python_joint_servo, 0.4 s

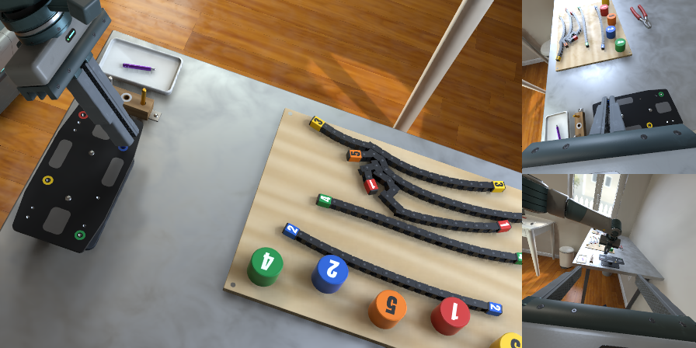R joints 26 22 -16 135 -133 73 -4, 597 -64 243, 65 70 -30, 75 -65 12, 128. L joints 83 12 -93 37 -126 76 84, 903 296 82, 35 45 -82, 78 -62 -1, 5. Torso joints 687. Camera 1411 152 839, -45 32 -83, 31 93 19
right.servo_j([0.458, 0.385, -0.280, 2.361, -2.327, 1.273, -0.072])
right.gripper.move(0.128)
left.servo_j([1.446, 0.206, -1.621, 0.653, -2.200, 1.328, 1.470])
left.gripper.move(0.005)
torso.move(0.687)

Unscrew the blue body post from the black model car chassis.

right.servo_j([0.458, 0.384, -0.280, 2.359, -2.327, 1.272, -0.073])
left.servo_j([1.449, 0.317, -1.627, 0.850, -2.207, 1.264, 1.388])
left.gripper.move(0.020)
